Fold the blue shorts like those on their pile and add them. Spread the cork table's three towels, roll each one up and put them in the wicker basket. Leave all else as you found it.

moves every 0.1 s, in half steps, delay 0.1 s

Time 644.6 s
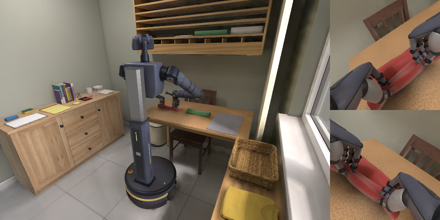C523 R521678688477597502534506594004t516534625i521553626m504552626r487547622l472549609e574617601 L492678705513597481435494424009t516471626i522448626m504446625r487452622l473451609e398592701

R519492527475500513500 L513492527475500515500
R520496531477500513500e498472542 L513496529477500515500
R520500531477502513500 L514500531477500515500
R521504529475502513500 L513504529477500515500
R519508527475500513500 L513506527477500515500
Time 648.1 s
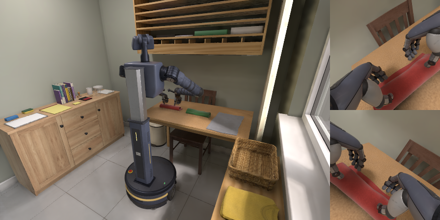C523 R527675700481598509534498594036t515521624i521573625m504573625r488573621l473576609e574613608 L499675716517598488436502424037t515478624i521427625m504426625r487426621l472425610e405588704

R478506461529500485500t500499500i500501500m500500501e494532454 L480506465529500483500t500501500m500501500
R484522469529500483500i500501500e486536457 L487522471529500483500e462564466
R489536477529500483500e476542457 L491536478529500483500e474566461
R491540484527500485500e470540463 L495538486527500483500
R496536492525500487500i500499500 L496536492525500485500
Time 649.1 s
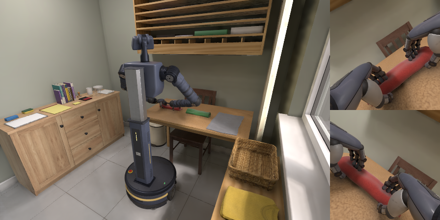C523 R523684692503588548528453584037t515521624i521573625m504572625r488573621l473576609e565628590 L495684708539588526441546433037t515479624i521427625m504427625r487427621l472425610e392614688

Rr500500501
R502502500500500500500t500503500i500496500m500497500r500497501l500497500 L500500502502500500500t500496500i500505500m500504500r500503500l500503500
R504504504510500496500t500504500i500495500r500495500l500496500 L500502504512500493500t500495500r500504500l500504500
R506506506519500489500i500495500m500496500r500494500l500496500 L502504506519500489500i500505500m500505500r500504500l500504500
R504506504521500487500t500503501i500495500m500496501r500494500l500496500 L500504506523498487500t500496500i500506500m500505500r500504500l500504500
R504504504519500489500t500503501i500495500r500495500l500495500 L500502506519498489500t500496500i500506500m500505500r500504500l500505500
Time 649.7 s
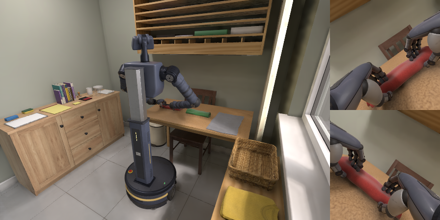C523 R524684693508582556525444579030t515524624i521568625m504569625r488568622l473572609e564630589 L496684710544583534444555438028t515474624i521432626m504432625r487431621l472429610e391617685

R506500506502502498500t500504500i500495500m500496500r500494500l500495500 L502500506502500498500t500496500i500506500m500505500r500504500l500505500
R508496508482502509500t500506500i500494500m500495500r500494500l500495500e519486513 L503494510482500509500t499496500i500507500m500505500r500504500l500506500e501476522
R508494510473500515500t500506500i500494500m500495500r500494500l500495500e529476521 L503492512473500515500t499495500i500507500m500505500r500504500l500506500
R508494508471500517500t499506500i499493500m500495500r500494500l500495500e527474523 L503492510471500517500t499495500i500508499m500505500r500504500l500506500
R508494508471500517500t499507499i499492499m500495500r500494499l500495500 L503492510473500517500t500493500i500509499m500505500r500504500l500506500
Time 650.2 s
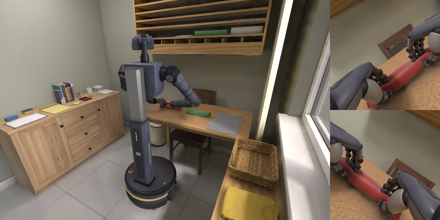C523 R525683695504587549528452583020t516528625i522563626m504563626r487560622l473564609e565629590 L496683711541587528442548434017t515471625i521439627m504439626r487437621l472438610e392615687

R508494508471500515500t499509499i499491499m500494500r500494499l500495500 L503494510473500517500t500492499i500509499m500506500r500504500l500506500
R506496506471500515500t499504499i500490499m500494500r500494499l500494500 L502496508471500517500t500496499i500504499m500506500r500504500l501506500
R506498504469500516500i500496499m500494499r500494500l500494500 L500496508471500517500m500507499r500504500l501507499
R506500504469500516500m500493499r500494500l500494500 L500498506471500517500m500508499r500505500l500506499
R504500502473500515500m500493499r500494499l500494500 L500498504473500517500m500508498r500505500l500505500
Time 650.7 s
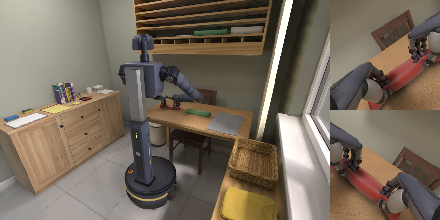C523 R526681696490596525533480592014t516528626i521557627m504557626r487553622l472555610e571622598 L497682712527596503437520425013t516471626i522443626m504443627r487443621l473448609e396604696

R502500500482500509500m500493499r501494499l500495500 L498498504483500511500t500491498i499505499m500504498r500509500l500501500e523462521
Rm500493499 Lt500486497i499508498m500504497
Rt499509498i500496499m500498499r501498499l500499500 Lt500482495i499510497m500505497
R502504496498500500500t500514497i499493498m500497498 Ll500501500
Rt500518495i499491497m500496497 Lm500506497
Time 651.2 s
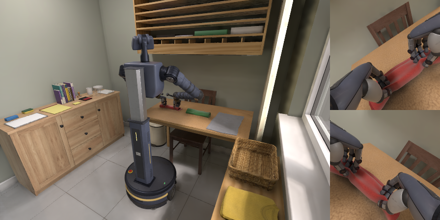C523 R525681696484598515534491594010t516529625i521556626m504553627r488549622l472549610e572618602 L497681712521597493436509424008t516467625i521445626m504445627r487451622l472450609e401597700

Rt500517495r500498499
Rm501494497 Lr500502499
R504500500496502502500 L498500502496500504500
R508494504486502507500 L500494506488500509500
R510488509480500509500e513468529 L503488514483500513500
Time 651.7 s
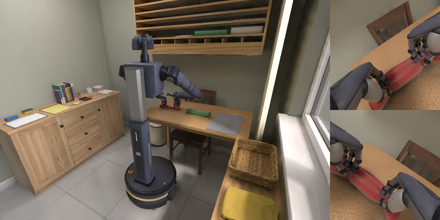C523 R526681696483598513534494594007t516532625i521555626m504554626r487550622l472549610e572618602 L497681712520598491435506424007t516467625i521445626m504445626r487451622l472451609e401596700

R513486515479500511500 L505486520479498513500
R515488517477500513500m500495498 L507486522479498513500
R515488519477500513500r500498500 L507488524479500515500
R517488523479500511500 L509490526479500515500
R519492525479500511500 L512492529479500513500e546472504
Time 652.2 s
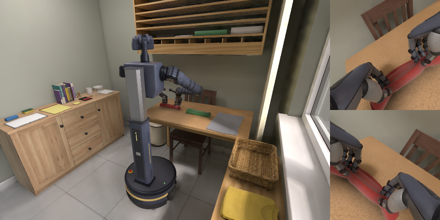C523 R528677700471596493533516593006t516533625i521555626m504553626r487549622l472549610e574610611 L499677716508596472436483425007t516467625i521445626m504446626r487452622l472451609e412583705

R521498525477500511500 L514496531479500513500t500485496e540502498
R519500527477500511500 L513502529479500515500
R519502527479500511500 L511506527479500515500
R519506523479500511500 L511506525479500513500i499510497m500506498
R517508521480500509500 L509508524481500511500
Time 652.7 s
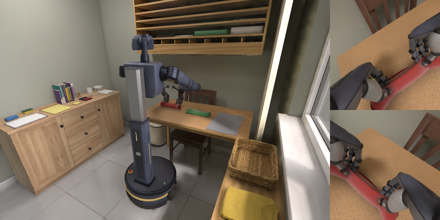C523 R531677706461588475530538587005t516534625i521555626m504553626r487548622l472549610e570606621 L503677723497588453440461430006t516466625i521445626m504446626r487452622l472451609e423583704

R515510519484500507500 L507510520486500509500t500485495
R513510515490500504500 L505512516492500506500t500484495m501506497
R510510509 L503512514
R508508506 L500512508
R506506502
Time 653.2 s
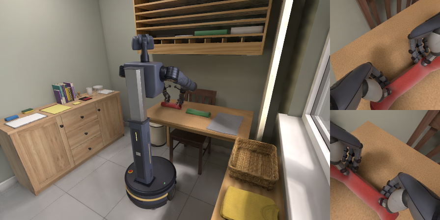C523 R534679710456583466527548583005t516534625i521555626m504553626r487548622l472549610e563606629 L505679727493583445442452434005t516466625i521446626m504447626r487452621l472451609e433591700

hold
hold
R506502504506500496500 L500504506506500498500
R506504506514500491500t499508498i500497499m500500499r500504500l499504500 L503504510514500493500t500489496i500505498m500501498r500496501l499495501
R506504506519502487500t499497499i500509500m500510500r499517502l498514501 L502504508519500489500t499502499i501490501m499490500r499486501l498488502
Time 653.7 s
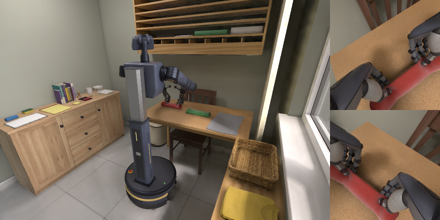C523 R534680711457585469528545585005t516534625i521555626m504553626r487548622l472550610e563606629 L506680728494585448442455433005t516466625i521446626m504447626r487452622l472451609e433591700

R506504506523502485500t499487500i500514500m500515499r499526501l499521501 L502504506523500487500t499512499i500483499m500485499r500477501l499477501
R504502506523500485500t498485500i500517500m500518500r500517499l501520500 L502502506525500487500t499515500i500482499m500482500r500477501l501479499e479476513
R500500506523500487500t499485500i500513500m500513500r502507498e517500481 L504502504525502487500t499515499i500487498m500487499r501487499
R500500506523500489500t499492500i500507500m500506500r501505499l502507499 L502500504521500487500t499510499i500495499r501495499l501493499
R500498504521500489500t500497500i500502500l501504499 L502498502519500487500t499506499i500499500m500498500e486486507
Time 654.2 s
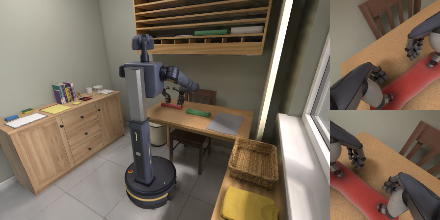C523 R536681713469594488533523592040t515519624i521574626m504574626r487571622l472574610e567607624 L507681730505594467437478426041t515481624i521426625m504426625r487426622l472426609e428586703

R500492500517500489500 L500490502519500489500e482492507
R498484500516500491500t500501500 L500486498516500491500e478496505
R496480498512500493500t500502500 L500480494510500494500t500500501
R496478492508500496500 L497478490506500496500t500497501
R491478484 L493478484504500498500t500496501
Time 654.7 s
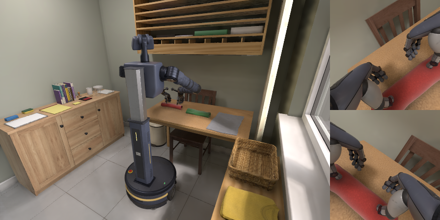C523 R536677714477597502534506594041t515518624i521575626m504574626r487575622l473577609e570608619 L508677730513597480436493424045t515485624i521425626m504425626r488426622l472423609e422584704

R489482481502500498500 L489480481504500498500t500496500
R491488488 L493486486
R496496496
hold
hold
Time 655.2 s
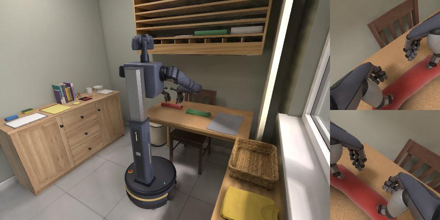C523 R534674711478598503534504594041t515519624i521575626m504574626r487575622l473577609e573608616 L506674727514597483436496423041t515481624i521425626m504425626r488426622l472423609e417583705

L500500500
R498496498t500496500i500504500m500504500r500504500l500504500 L498498500t500504500i500496500m500496500r500495500l500495500
R498488498t500488500i500512500m500513500r500512500l500512500 L498488498t500513500i500487500m500487500r500488500l500487500
R500478498502498500500t500481500i500519500m500517500r500515500l500518498 L498478496t500519500i500481500m500483500r500485500l501485498
R498472496504496498500m500515500r500515499 L498472496504496500500m500485500r500485500
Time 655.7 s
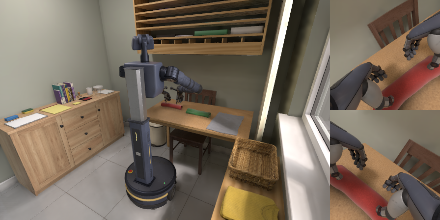C523 R534673711478597503534504594056t515512624i521583626m504583626r487583622l472586610e573608616 L506672727514597482436496423057t515489624i521417626m504417626r488417622l472413610e416582705

R496472492506494494500l500506498 L498472492508494502500l500494498
R497472488508492492500 L497474484510492501500
R501472482508490492500 L497472476510492499500e486496501
R505472472506490494500 L500474462508492500500
R508474462506492494500 L504472452508492500500
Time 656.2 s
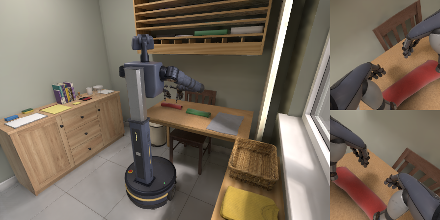C523 R534665708484598508527497596080t515499624i521594626m504594626r487595621l472596607e576605613 L505665723515598491441502419080t515501624i521406626m504405626r487406622l472406607e412581705

R512474453508492494500e532482458 L503474440508492500500
R511474447508490494500 L503474434510492499500
R513476445506490492500 L504478428510494501500e516506499
R513480443506490492500 L506478426508494502500e526504499
R513482443506492494500 L504482428508492502500e530510496
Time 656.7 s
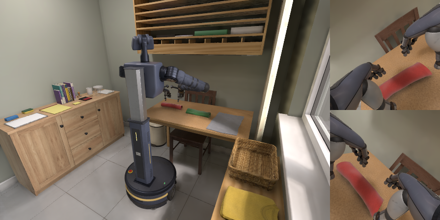C523 R537658695490599513519489598080t515499624i521594626m504594626r487595621l472596607e584601601 L506658706515599501447509416080t515501624i521406626m504405626r487405622l472405607e412582705

R513484443506492494500 L504486428510492501500e536518494
R513488443508490494500 L502488426510492499500e542516494
R513488441508490494500 L502486422508492500500
R513488437506492492500 L502488418508492502500
R513488433506492492500 L502490414508492502500
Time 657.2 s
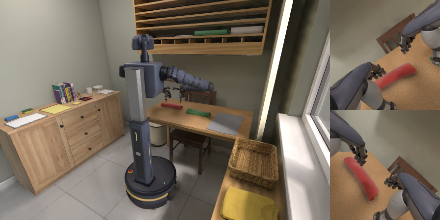C523 R541654679495598520510481598080t515499624i521594626m504594626r487595621l472596607e590596584 L507654686515598510454516413080t515501624i521406626m504405626r487405622l472405607e422587703

R512490429508490494500 L501490410510494501500e571532472
R514492427508490494500 L503492408510494501500e580530466
R516494425506492494500 L503494404508492502500e582538456
R514496429506492494500 L501496408508492502500e576542450
R508496456 L501498442506496500500
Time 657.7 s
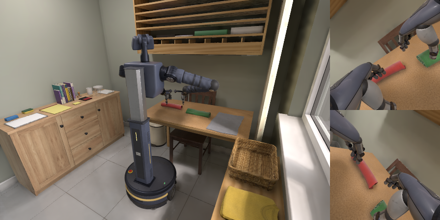C523 R545651660500597526500474597080t515499624i521594626m504594626r487595621l472596607e593588564 L508651661513597520460523411080t515501624i521406626m504405626r487405622l472405607e442596695

hold
L498502502
R498502504
hold
hold
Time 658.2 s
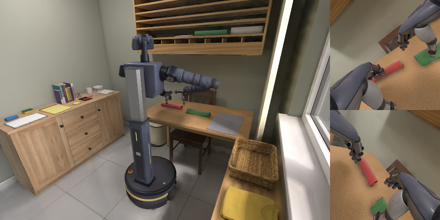C523 R546651656501596527499473596080t515499624i521594626m504594626r487595621l472596607e592584559 L508651657513597522461525411080t515501624i521406626m504405626r487405622l472405607e448600690

R502500496
L500500498
hold
hold
hold
hold
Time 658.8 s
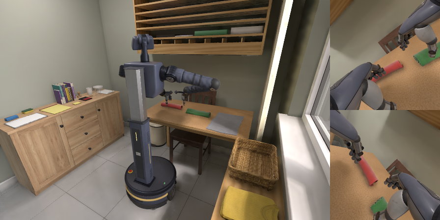C523 R546651656500596527499473596080t515499624i521594626m504594626r487595621l472596607e592584558 L508651656513597522461525412080t515501624i521406626m504405626r487405622l472405607e448600690

R500500500 B500500497
B500500492
B500500486
B500500480
B500500474
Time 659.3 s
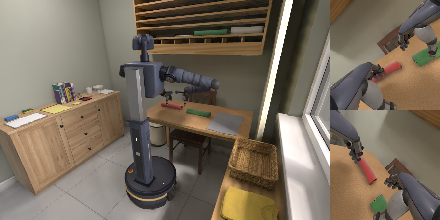C523 R548651653501596527501473596080t515499624i521594626m504594626r487595621l472596607e592584556 L510651655514597521458525413080t515501624i521406626m504405626r487405622l472405607e450600690

R500500498 B500500469
B500500464
B500500459
B500500454
R502500498 B500500449
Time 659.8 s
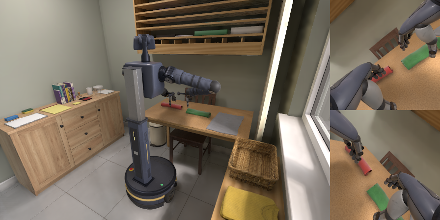C523 R556651640505596526514473595080t515499624i521594626m504594626r487595621l472596607e587584539 L519651647517597519447525419080t515501624i521406626m504405626r487405622l472405607e463600690

L502500498 B500500445
B500500441
B500500437
B500500432
B500500429
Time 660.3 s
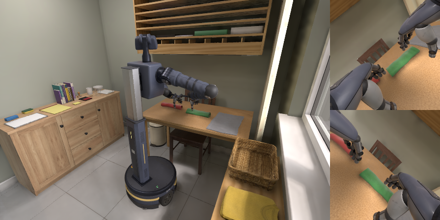C523 R566651616510596525535473590080t515499624i521594626m504594626r487595621l472596607e574584512 L531651631520597515430525433080t515501624i521406626m504405626r487405622l472405607e486600686

B500500426
B500500424
B500500421
B500500419
B500500417
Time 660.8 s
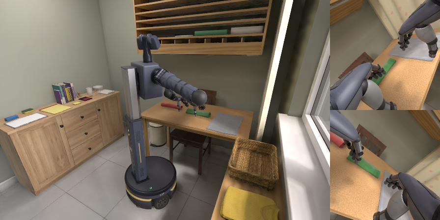C523 R571651583517596521559473576080t515499624i521594626m504594626r487595621l472596607e549584481 L541651608524597508414525455080t515501624i521406626m504405626r487405622l472405607e513600673

B500500416
B500500415
B500500414
B500500414
B500500414
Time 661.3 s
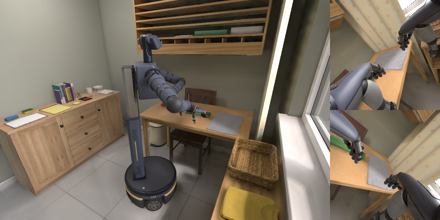C523 R564651547523596514580473553080t515499624i521594626m504594626r487595621l472596607e512584457 L544651579525597500404525485080t515501624i521406626m504405626r487405622l472405607e538600651

B500500414
B500500415
B500500417
B500500419
B500500421
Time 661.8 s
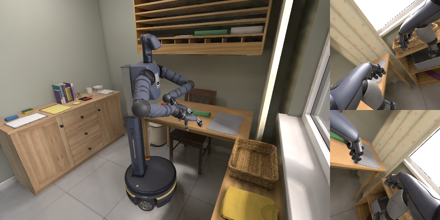C523 R547651514526596506593473525080t515499624i521594626m504594626r487595621l472596607e468584446 L538651552524597492405525516080t515501624i521406626m504405626r487405622l472405607e555600621

B500500424
B500500427
B500500429
B500500433
B500500437
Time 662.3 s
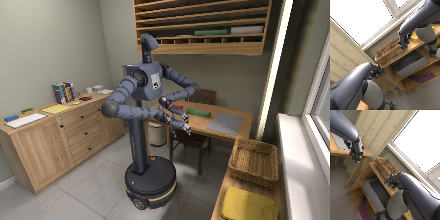C523 R524651491527596499596473499080t515499624i521594626m504594626r487595621l472596607e429584448 L526651530521597486413525542080t515501624i521406626m504405626r487405622l472405607e561600591

B500500441
B500500445
B500500450
B500500455
B500500460
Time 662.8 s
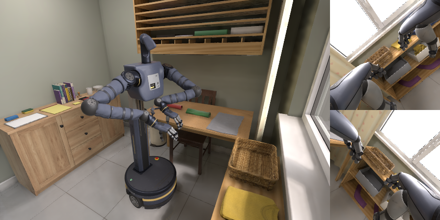C523 R503651479526596493594473478080t515499624i521594626m504594626r487595621l472596607e399584457 L513651516518597482423525559080t515501624i521406626m504405626r487405622l472405607e560600568

B500500465
R502500502 L502500502 B500500470
B500500475
B500500481
B500500487
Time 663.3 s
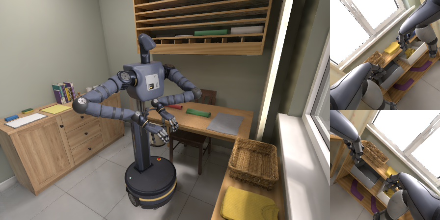C523 R490651475525596490591473468080t515499624i521594626m504594626r487595621l472596607e384584465 L504651510515597480431525568080t515501624i521406626m504405626r487405622l472405607e557600555

B500500493
B502500497
B509500500
R502500500 L502500500 B521500500
B534500500
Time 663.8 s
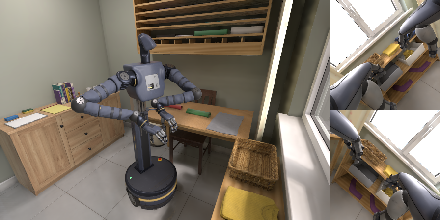C523 R489651473525596489590473466080t515499624i521594626m504594626r487595621l472596607e382584466 L504651508515597479432526569080t515501624i521406626m504405626r487405622l472405607e558600551

B544500500
B553500500
B559500500
B563500500
B564500500
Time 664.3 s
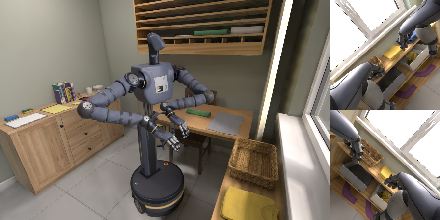C523 R508651452525596490590473466080t515499624i521594626m504594626r487595621l472596607e399584448 L523651488515597479432525569080t515501624i521406626m504405626r487405622l472405607e575600533

B562500500
B558500500
B551500500
B542500499
B532500499
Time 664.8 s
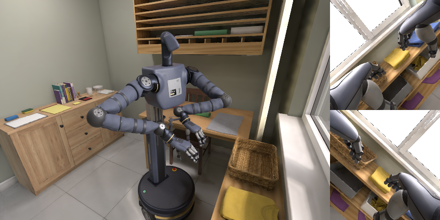C523 R530652429524596490590474466080t515499624i521594626m504594626r487595621l472596607e421584424 L545652464515597480432525569080t515501624i521406626m504405626r487405622l472405607e597600510

B520500500
hold
B501500504
B500500510
B501500518
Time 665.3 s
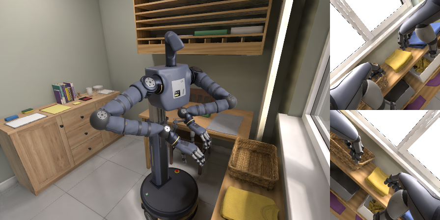C523 R535651424525596490590473466080t515499624i521594626m504594626r487595621l472596607e427584417 L550651460515597480432525569080t515501624i521406626m504405626r487405622l472405607e603600503

B502500525
R506502498 B503500532
L502500502 B503500538
B503500544
R500498502 B504500550
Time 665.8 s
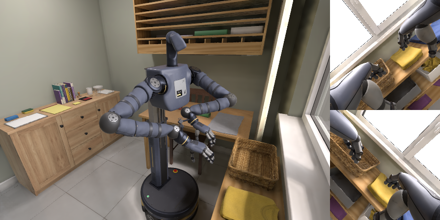C523 R549651428526596493594473477080t515499624i521594626m504594626r487595621l472596607e441584409 L559651465517597482424525561080t515501624i521406626m504405626r487405622l472405607e607600513

B505500555
B506500560
R502500502 L502500500500498500500 B506500565
B506500570
B506501574
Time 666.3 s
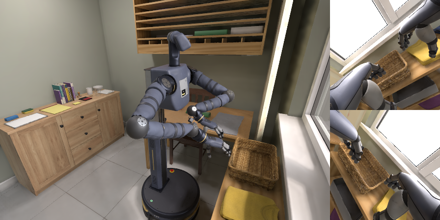C523 R574651439527596499596473498080t515499624i521594626m504594626r487595621l472596607e471584397 L576651478521597486413525541080t515501624i521406626m504405626r487405622l472405607e611600534

B507501577
B507501579
B507501581
B507501583
B508501584
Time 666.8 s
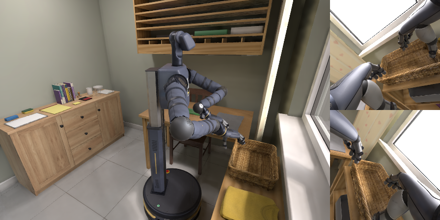C523 R602651463526596507593473527080t515499624i521594626m504594626r487595621l472596607e515584392 L592651500524597493404525514080t515501624i521406626m504405626r487405622l472405607e610600563

B508501584
L500500502 B507501584
R500500500500498500500 B507501583
B507501582
B507501580
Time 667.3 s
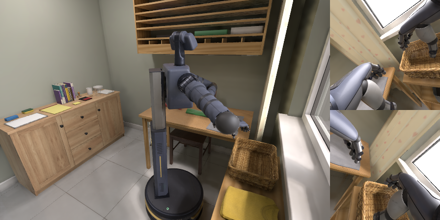C523 R623651495522596514579473555080t515499624i521594626m504594626r487595621l472596607e563584401 L602651528525597501405525483080t515501624i521406626m504405626r487405622l472405607e598600593

B507501577
B507501574
B506501571
B505501567
B505501562
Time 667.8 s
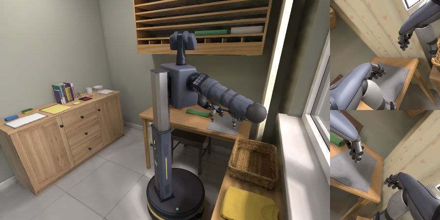C523 R632651529517596520560473575080t515499624i521594626m504594626r487595621l472596607e602584422 L603651554524597508413525457080t515501624i521406626m504405626r487405622l472405607e581600616

B505501558
B505501552
B504501546
B503501540
L500498498 B502501535
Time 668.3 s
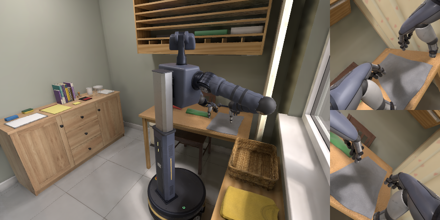C523 R632651553513596523544474586080t515499624i521594626m504594626r487595621l472596607e625584444 L599651572522597513424525440080t515501624i521406626m504405626r487405622l472405607e564600629

B502501528
R500500498 L500500498 B502501521
R502500498500502500500 B501501514
B500501507
L500498498500502500500
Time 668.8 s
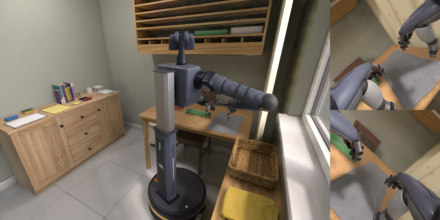C523 R631651563511596524537474589080t515499624i521594626m504594626r487595621l472596607e634584455 L596651579521597515429525434080t515501624i521406626m504405626r487405622l472405607e555600634

hold
L500500500
R500500500
hold
hold
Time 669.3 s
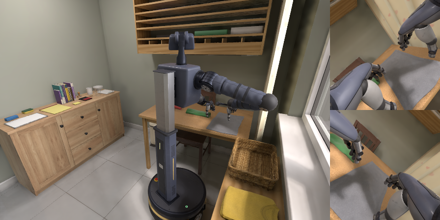C523 R631651563511596524537473589080t515499624i521594626m504594626r487595621l472596607e635584455 L596651579521597514429525435080t515501624i521406626m504405626r487405622l472405607e555600634

B500500500
R500502500 L500502500
R502506502 L502506502
R504510504 L504510504
R504514504502502500500 L506514506502502500500
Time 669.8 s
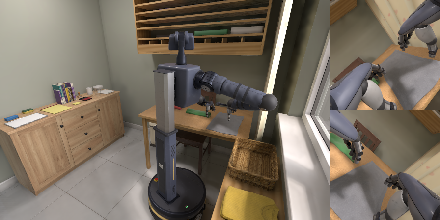C523 R631652563511596524537473589080t515499624i521594626m504594626r487595621l472596607e635584456 L596652579521597514429525435080t515501624i521406626m504405626r487405622l472405607e555600634

R506520504 L508520508
R510524503502502498500 L510524507502502498500
R510526505502504498500 L512526509504504498500
R512526507504504498500 L513526511
R512528507504504498500 L515528511502502498500e500498502
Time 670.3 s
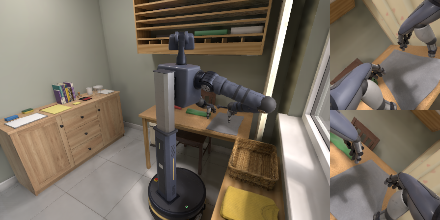C523 R634658564513596526539471587080t515499624i521594626m504594626r487595621l472596607e635588457 L599658581522596516427527437080t515501624i521406626m504405626r487405622l472405607e554601634

R512530507 L515530511502504498500
R514532507502502498500 L517532511504504498500
R514534509504504498500 L517534511e486522499
R512538507 L515538511502502498500e476534501
R512538507502502498500 L515538513502504498500e472538501
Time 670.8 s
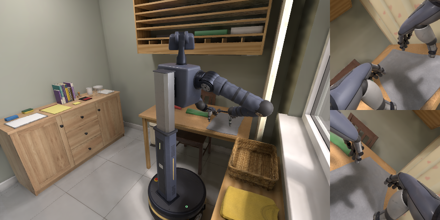C523 R638667567515595528541468585080t515499624i521594626m504594626r487595621l472596607e634594460 L604667584524595518426530439080t515501624i521406626m504405626r487405622l472405607e552603634

R512538507502502498500 L513538511e472538497
R510538507 L512540509e472538495
R512542505500502500500 L512544509502500498500e474538491
R510546505 L512546509e481530489
R506536504 L508536508
